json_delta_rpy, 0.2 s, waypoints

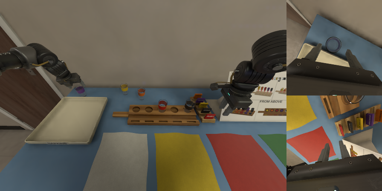R 425 -392 980, 3 -13 -99, 99 -14 4, 31. L 678 474 931, 41 10 -90, 22 -97 0, 79. Base. Head 0 43. Camera 133 0 1347, 73 0 -68, 0 -100 0

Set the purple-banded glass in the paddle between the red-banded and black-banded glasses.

{"right": {"position": {"x": -6.3, "y": -6.4, "z": 2.6}, "rotation": {"roll": -1.6, "pitch": 2.1, "yaw": 5.4}, "grip": 0.26}, "left": {"position": {"x": -1.2, "y": 1.9, "z": -0.6}, "rotation": {"roll": 0.0, "pitch": 0.0, "yaw": 0.4}}, "head": {"pan": -0.2, "tilt": 0.0}}
